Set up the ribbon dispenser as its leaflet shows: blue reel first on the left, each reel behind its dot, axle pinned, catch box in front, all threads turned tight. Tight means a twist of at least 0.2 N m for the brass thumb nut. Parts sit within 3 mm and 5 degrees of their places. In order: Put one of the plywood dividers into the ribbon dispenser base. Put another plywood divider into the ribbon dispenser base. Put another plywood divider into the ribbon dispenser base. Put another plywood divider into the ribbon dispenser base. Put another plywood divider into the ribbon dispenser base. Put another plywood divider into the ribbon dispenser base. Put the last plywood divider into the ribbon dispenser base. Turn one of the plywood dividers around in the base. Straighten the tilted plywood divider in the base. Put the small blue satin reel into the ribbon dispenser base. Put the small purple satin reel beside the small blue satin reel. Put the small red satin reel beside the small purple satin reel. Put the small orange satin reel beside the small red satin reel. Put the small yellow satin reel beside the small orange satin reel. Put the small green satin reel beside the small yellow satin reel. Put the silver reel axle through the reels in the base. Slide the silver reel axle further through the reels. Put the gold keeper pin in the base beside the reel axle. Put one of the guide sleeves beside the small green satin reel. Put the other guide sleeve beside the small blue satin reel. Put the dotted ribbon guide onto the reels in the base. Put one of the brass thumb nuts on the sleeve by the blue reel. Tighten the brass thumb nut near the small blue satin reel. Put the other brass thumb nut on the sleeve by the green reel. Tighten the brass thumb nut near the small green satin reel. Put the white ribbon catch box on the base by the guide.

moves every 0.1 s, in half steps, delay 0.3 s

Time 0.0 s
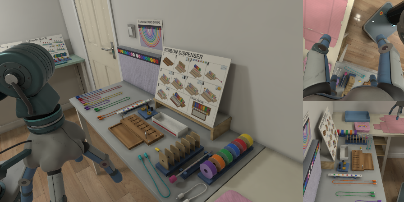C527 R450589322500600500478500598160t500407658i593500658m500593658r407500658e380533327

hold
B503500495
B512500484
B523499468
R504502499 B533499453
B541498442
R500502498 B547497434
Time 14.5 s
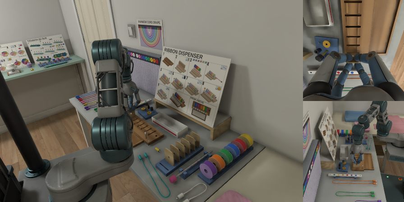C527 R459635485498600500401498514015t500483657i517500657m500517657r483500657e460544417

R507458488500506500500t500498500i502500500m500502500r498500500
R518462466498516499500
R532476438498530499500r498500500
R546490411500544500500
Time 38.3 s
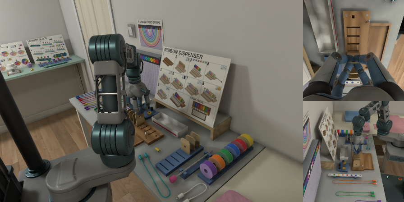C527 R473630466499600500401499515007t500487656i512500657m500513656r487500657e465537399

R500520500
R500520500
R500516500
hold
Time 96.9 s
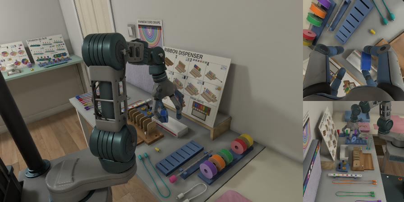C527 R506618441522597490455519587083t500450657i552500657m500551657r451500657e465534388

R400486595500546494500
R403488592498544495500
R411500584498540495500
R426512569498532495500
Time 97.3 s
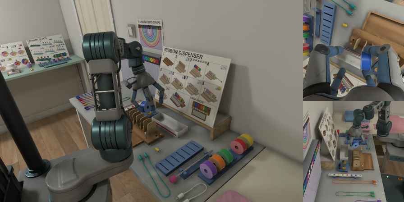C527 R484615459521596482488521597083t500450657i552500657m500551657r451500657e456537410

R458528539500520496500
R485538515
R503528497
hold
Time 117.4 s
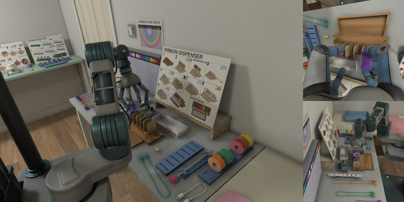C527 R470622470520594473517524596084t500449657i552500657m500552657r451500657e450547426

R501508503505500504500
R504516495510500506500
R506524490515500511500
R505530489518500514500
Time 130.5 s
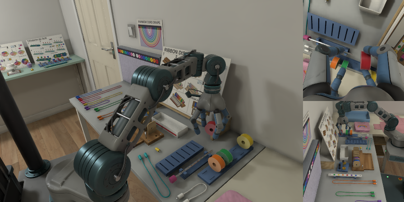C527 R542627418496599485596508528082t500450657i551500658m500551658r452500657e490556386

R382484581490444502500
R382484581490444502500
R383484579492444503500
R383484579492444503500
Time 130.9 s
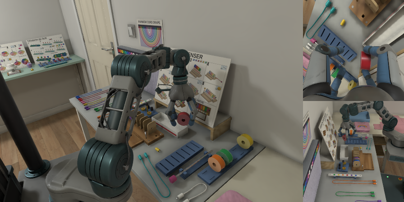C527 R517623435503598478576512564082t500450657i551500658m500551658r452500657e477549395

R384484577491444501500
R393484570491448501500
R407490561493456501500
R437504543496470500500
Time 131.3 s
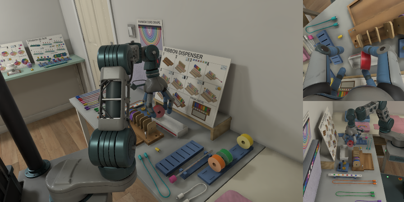C527 R493620451511596476544517588082t500450657i551500658m500551658r452500657e464544406

R464516524497484501500
R485514509
R497504503500498500500
hold
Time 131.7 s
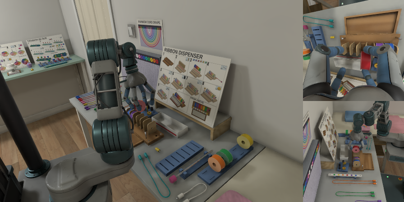C527 R476619463518595476518521596082t500450657i551500658m500551658r452500657e456543415

hold
hold
hold
hold
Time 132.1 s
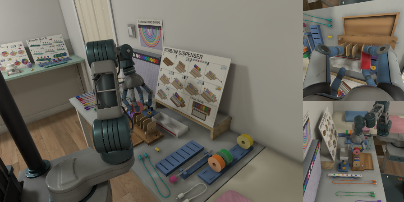C527 R475620463518595476516521596082t500450657i551500658m500551658r452500657e456543415

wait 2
R500506500498500499500
R497512501495500496500
R496510505
R495506507
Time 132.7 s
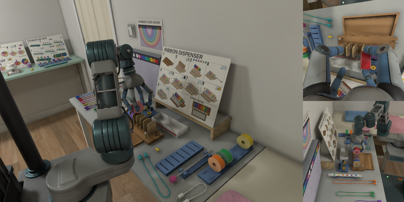C527 R475621463519595475516522596082t500450657i551500658m500551658r452500657e456544416

R495502507
R495502507
R501508503505500504500e512514486
R506516496510500508500e526522463
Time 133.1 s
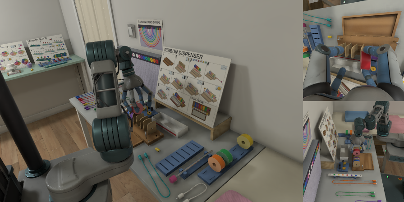C527 R474622464520594474517523596082t500450657i551500658m500551658r452500657e454544418

R509524489514500512500
R505530489518500514500
R505542489520500515500
R504550491518500514500
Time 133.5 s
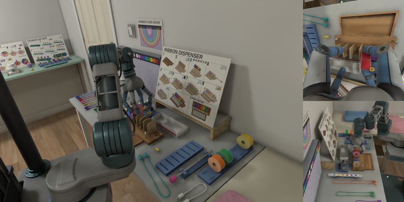C527 R475626464516596479516519597082t500450657i551500658m500551658r452500657e458548412

R502554496511500509500e509546458
R498550499
R500532500503500503500
hold
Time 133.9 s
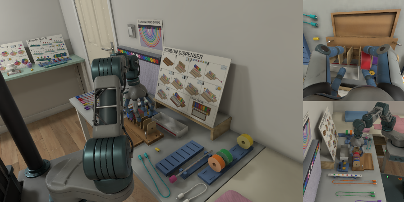C527 R475636463509599489515510598082t500450657i551500658m500551658r452500657e462557401

hold
hold
R500500500
hold
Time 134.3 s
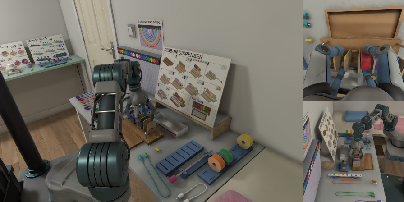C527 R475640463508599490515509598082t500450657i551500658m500551658r452500657e462560400

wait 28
Rt500498500i500500499m500500499r498500500
Rt500494500i504500500m500504500r493500500
Rt500492500i507500500m500507500r490500500
Rt500493500
hold
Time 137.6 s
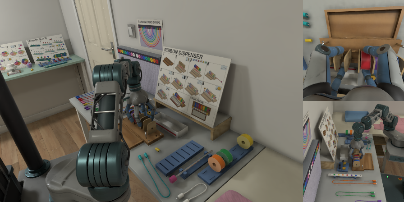C527 R475640463507599490515509599083t500450657i552500657m500552657r451500657e462560400

hold
hold
R500496500
R500476500
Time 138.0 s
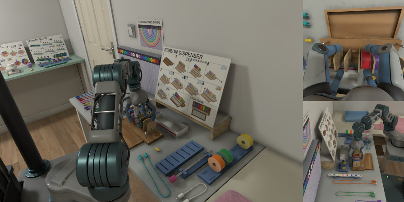C527 R475640463507599490515509599097t500442657i558500658m500558658r442500657e462560400

R501454498
R505434493500504500500
R514430482500510500500
R541454448500528500500
R569486412500548500500
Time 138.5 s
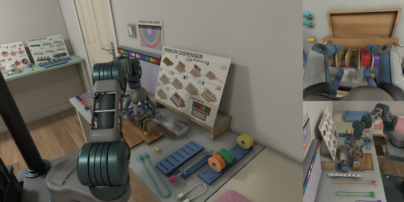C527 R475633463507599490515509598097t500442657i558500658m500558658r442500657e462556399

R586502391500558500500e518500421
R587504389500560500500e515502422
R587506389500562500500e514504426
R588506387500562500500e514504430
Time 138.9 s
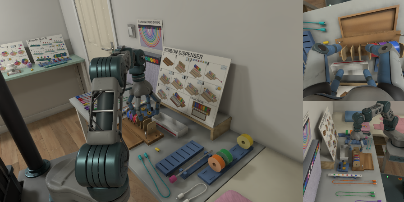C527 R486626450505599489539508592097t500442657i558500658m500558657r442500657e465552386

R589506385500562500500
R588506387500560500500
R590506388500560500500
R590506388502560501500e529516445
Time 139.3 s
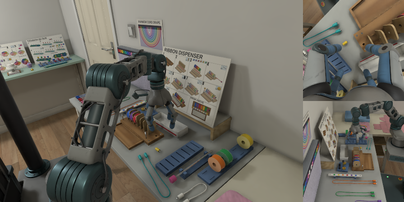C527 R504627426500599489575508566097t500442657i558500658m500558657r442500657e468553371

R590508388502562501500e533522447
R587506389500560500500e533524451
R579506398501554498500
R566508413501546498500
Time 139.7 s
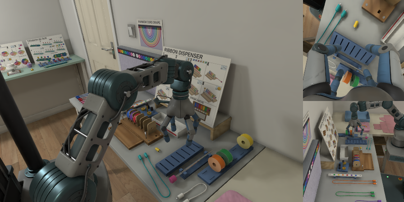C527 R523628403495599490596508527097t500442657i558500658m500558657r442500657e474555359

R547514439500532500500
R526522468500518500500
R511518489
R502506496501502498500
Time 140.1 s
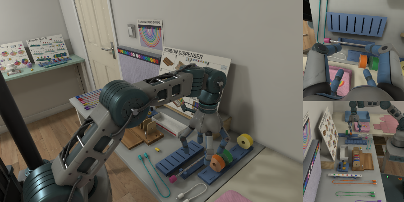C527 R538630382492599494599507490097t500442657i558500658m500558657r442500657e481560351

hold
hold
hold
hold
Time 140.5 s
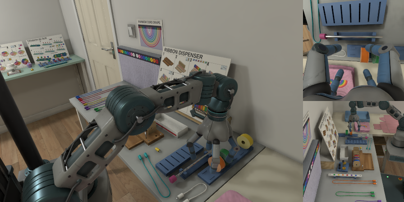C527 R540632380492599494599507485097t500442657i558500658m500558657r442500657e482561350

R500518500
R500538500499500502500
R500544500e506522502
R503538499e504524502
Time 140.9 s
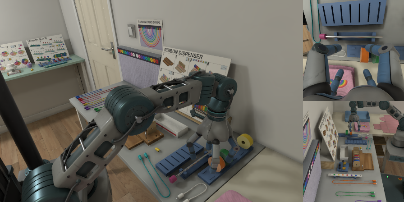C527 R540634380492600494599507485097t500442657i558500658m500558657r442500657e482562350

R501522498
R500508500
hold
R500500500t500506500i494500500m500494500r506500500
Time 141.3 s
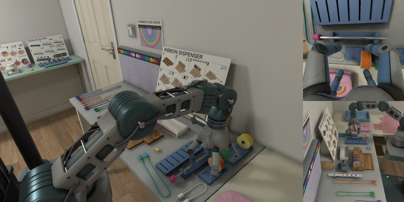C527 R541641380491599494599508485097t500442657i558500658m500558657r442500657e483566351

R500500500500502500500t500512500i488500500m500488500r512500500
Rt500512500i488500500m500488500r512500500
Rt500502500i496500500m500496500r504500500
Rt500499500i497500499m500497499r501500500
Rt500497500
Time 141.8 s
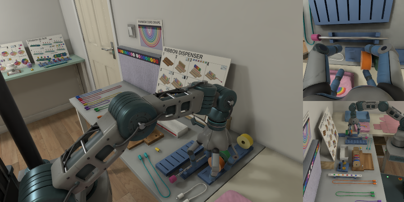C527 R541641380491599494598508484084t500449657i552500658m500552658r449500657e483566351

Ri497500499m500497499
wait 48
R500478500
R495458507498496499500
R476456531496482498500
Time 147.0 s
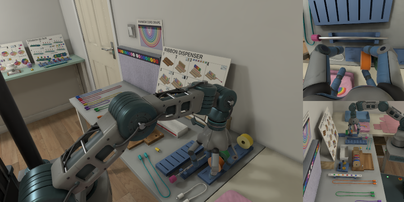C527 R541641380491599494598508484083t500450657i551500657m500552657r452500657e483566351

R452468563496464500500
R432474586493450501500
R423472596490444502500
R421472602488442502500
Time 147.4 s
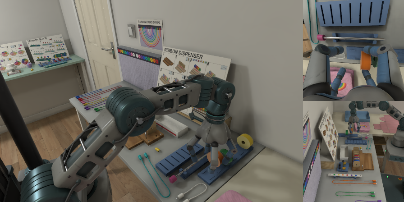C527 R537634384492599492599507492083t500450657i551500657m500552657r452500657e480560354

R421472602488442502500
R419472601490442502500
R419470601490442502500
R419472601491442501500
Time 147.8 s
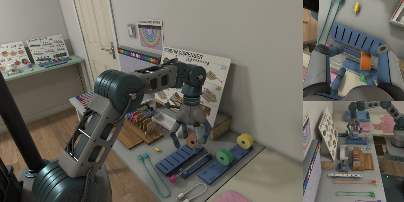C527 R522629404496599484594509532083t500450657i551500657m500552657r452500657e474551367

R420472603491442501500
R421472602491442501500
R419472601488442502500
R419472601488442502500
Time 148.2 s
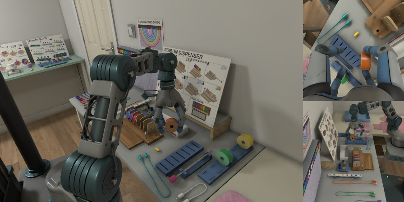C527 R505622425504597478573513567083t500450657i551500657m500552657r452500657e470545381

R420476599491444501500
R430488586492450499500
R445504566494460500500
R469524539496478500500
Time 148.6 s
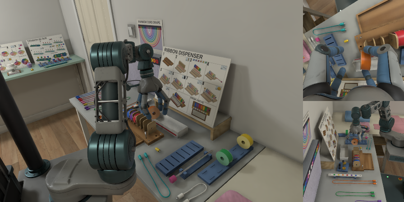C527 R489616445512596475539519590083t500450657i551500657m500552657r452500657e463540401

R490534513498492499500
R499524502
R500510500
hold
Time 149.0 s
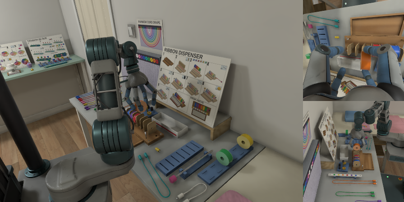C527 R480618457518595475517522596083t500450657i551500657m500552657r452500657e458542410

hold
hold
hold
hold
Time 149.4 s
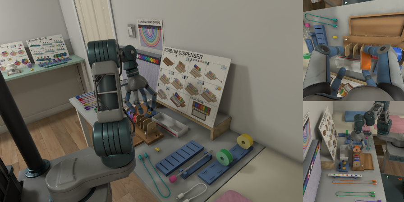C527 R480621457519595475517522596083t500450657i551500657m500552657r452500657e459542410

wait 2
R500506500498500499500
R498512499496500498500
R497510501
R497504503
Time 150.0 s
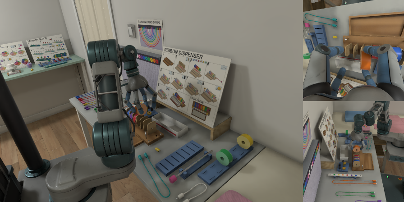C527 R480621457519595475517522596083t500450657i551500657m500552657r452500657e459543410

R496502505
R497502507
R501508503506500502500e507516488
R504516495510500506500e519518458
